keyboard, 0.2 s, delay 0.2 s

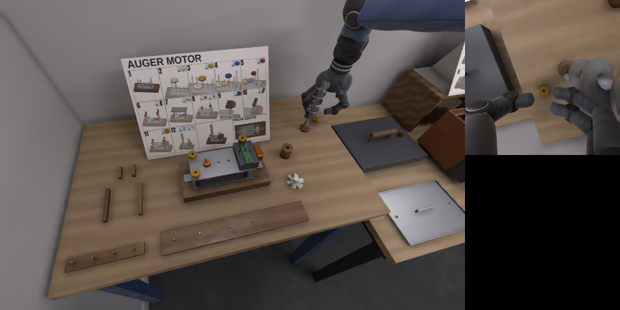R 346 545 618, 0 100 0, -99 0 11, 26, tips 0 -25 158, 15 24 160, -15 24 160. Base. Camera 588, 3 80 60, 100 -4 0

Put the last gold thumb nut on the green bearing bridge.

> f18 w1 x1
